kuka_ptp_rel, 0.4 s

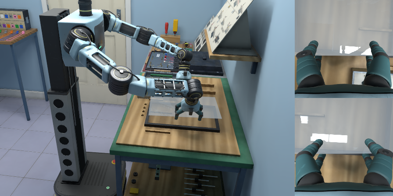R joints 62 37 -63 55 96 -78 8, 583 -226 87, -1 50 -87, 100 1 0, 94, tips 19 -55 131, 19 55 131, -19 55 131, -19 -56 131. L joints 67 14 -78 58 -89 64 -143, 566 -22 86, 0 -50 -87, -100 -1 0, 112, tips 19 66 131, 19 -66 131, -19 -66 131, -19 66 131. Torso joints 735. Base. Camera 465 -1361 777, -6 88 -47, 100 8 2

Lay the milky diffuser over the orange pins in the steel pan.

R: PTP_REL {A1 0.02, A2 -0.05, A3 0.00, A4 -0.12, A5 0.00, A6 -0.02, A7 -0.06}
R: GRIP(94.6)
L: PTP_REL {A1 0.00, A2 -0.06, A3 0.00, A4 -0.11, A5 0.02, A6 0.01, A7 -0.05}
SET_base({forward -0.2, left 3.4, turn_left 2.93})
